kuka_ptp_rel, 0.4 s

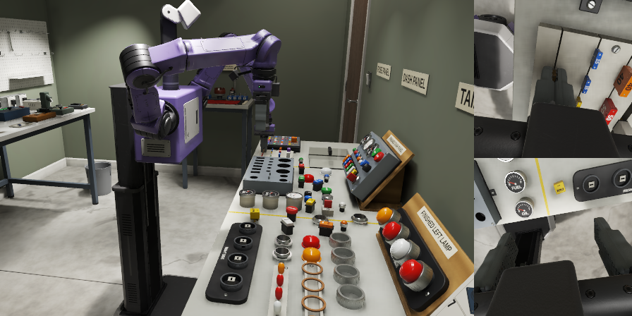R joints 168 51 32 103 -9 -117 70, 431 -310 304, 0 0 -100, 0 -100 0, 94. L joints 155 7 -23 126 17 -33 67, 374 385 33, 0 0 -100, 100 0 0, 4. Torso joints 710. Base. Camera 535 -1384 520, -16 94 -29, 99 17 1

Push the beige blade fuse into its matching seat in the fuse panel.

L: PTP_REL {A1 0.81, A2 -0.33, A3 -0.14, A4 0.10, A5 0.04, A6 -0.90, A7 0.42}
L: GRIP(0.0)
